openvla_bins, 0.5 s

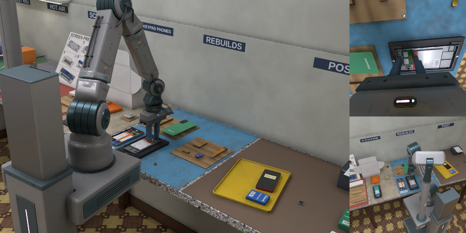R -90 85 1628, -3 92 40, -64 29 -71, 33. Base. Camera 771, 3 -91 -40

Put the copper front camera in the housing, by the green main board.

134 101 142 129 114 122 77 128 128 128
